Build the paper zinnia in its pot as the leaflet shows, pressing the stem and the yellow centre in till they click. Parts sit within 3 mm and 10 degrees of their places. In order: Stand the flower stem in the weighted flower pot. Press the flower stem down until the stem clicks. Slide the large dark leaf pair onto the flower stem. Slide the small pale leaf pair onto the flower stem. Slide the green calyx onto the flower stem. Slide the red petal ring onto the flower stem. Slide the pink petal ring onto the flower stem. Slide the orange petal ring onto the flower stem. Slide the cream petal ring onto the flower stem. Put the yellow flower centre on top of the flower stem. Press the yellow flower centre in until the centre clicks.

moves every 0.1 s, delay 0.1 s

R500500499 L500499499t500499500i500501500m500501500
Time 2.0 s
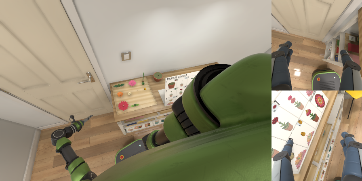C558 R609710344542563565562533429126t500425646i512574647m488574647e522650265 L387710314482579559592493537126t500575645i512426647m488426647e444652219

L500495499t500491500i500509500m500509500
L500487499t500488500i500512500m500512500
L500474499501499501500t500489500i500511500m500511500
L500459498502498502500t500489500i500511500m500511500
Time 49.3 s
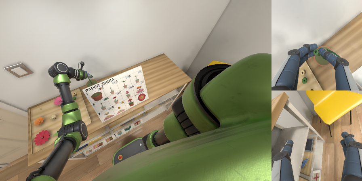C559 R610717340542563565562533428126t500425646i512574647m488574647e523656261 L405655381488573568592533481006t500513645i512493646m488488647e424638270

L500541498
L499540499
L500539498
L500532498
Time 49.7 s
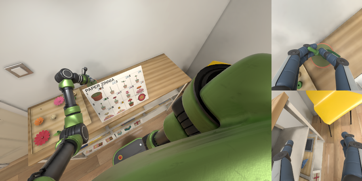C559 R610717340542563565562533428126t500425646i512574647m488574647e523656261 L405668381488573568592533481006t500513645i512493646m488488647e425640267

L500524499
L499514499
hold
hold
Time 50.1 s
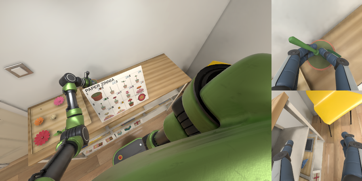C559 R610717340542563565562533428126t500425646i512574647m488574647e523656261 L405677381488573568592533481007t500514645i512493646m488487647e426641266

hold
hold
Lt500499500m500501499
Lt500499500m500501500
Lt500501500i500498500m500498500
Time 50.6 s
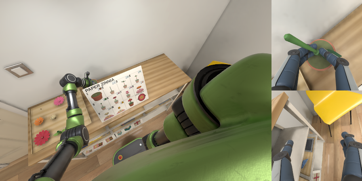C559 R610717340542563565562533428126t500425646i512574647m488574647e523656261 L404677381488573568592533481007t500514646i512493646m488487647e426641266

Lt500503500i500497500m500497500
Lt500504500i500495500m500495500
Lt500507500i500491501m500494500
Lt500504500i500491501
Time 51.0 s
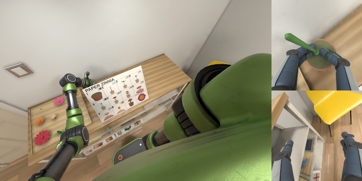C559 R610717340542563565562533428126t500425646i512574647m488574647e523656261 L404677380488573568592533481012t500517646i512490646m488485647e426641266

L501499499
Lt500499500i500497500m500499500
hold
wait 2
L500492499t500503500i500497500m500498500
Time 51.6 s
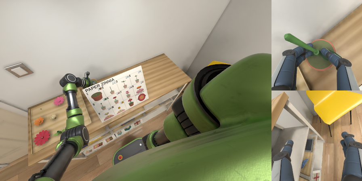C559 R610717340542563565562533428126t500425646i512574647m488574647e523656261 L405677381488573568592533481022t500520646i512481647m488480647e426641266

L500482499
L500466499i500497500
L500453499
L500442499
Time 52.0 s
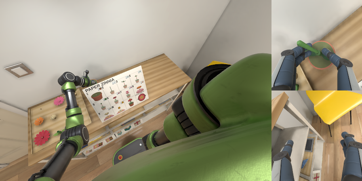C559 R610717340542563565562533428126t500425646i512574647m488574647e523656261 L405673380488573568592533481027t500522646i512479647m488479647e426641266

L500437498
L498436494500499500500
L495440486500497500500
L488458470499493499500
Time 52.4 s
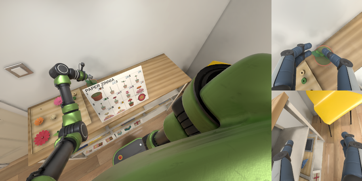C559 R610717340542563565562533428126t500425646i512574647m488574647e523656261 L404653380488573568592533481027t500523646i512478647m488479647e424638270

L482478453499488499500
L477494440499485498500
L475503434499483498500
L474506432499483498500
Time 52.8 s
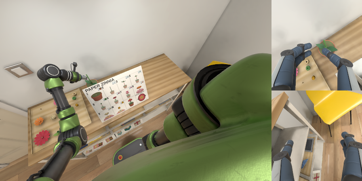C559 R610717340542563565562533429126t500425646i512574647m488574647e523656261 L399645366481573565594532492027t500523646i512478647m488479647e423641265

L474508432499483498500
L475511433499483499500
L475513433498483499500
L475515434498483499500
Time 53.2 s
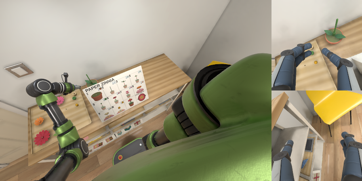C559 R610717340542563565562533429126t500425646i512574647m488574647e523656261 L390648346471574560595530509027t500523646i512478647m488479647e425649251

L475517434498483498500
L475520435499483498500
L476522436499483498500
L476525437499483499500
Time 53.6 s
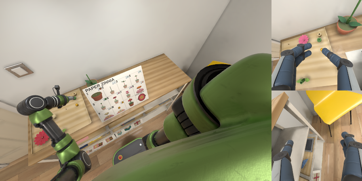C559 R610717340542563565562533429126t500425646i512574647m488574647e523656261 L382654326462576553592529525027t500523646i512478647m488479647e429654237

L477527437499484499500
L476529438499484499500
L477530438498484499500
L476531439498484499500
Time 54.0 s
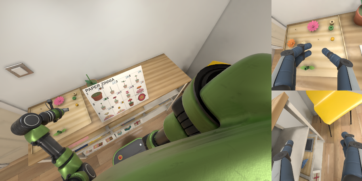C559 R610717341542563565562533429126t500425646i512574647m488574647e523656261 L375661309456577546588528539027t500523646i512478647m488479647e437657224

L477532440498485499500
L480535447499486499500
L484537456499488499500
L490535470
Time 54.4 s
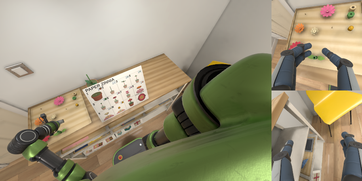C559 R610717341542563565562533429126t500425646i512574647m488574647e523656261 L367673289450578537580527553027t500523646i512478647m488479647e445658216

L494530482
L498520492
L499511497500499500500
L500504499
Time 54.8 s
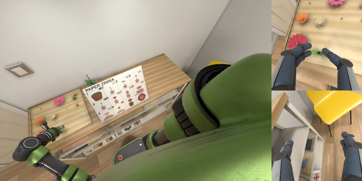C559 R610717341542563565562533429126t500425646i512574647m488574647e523656261 L365681284448579534578527557027t500523646i512478647m488479647e451658212

hold
hold
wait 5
L501507499t500498500i500502500m500501500
L501514500
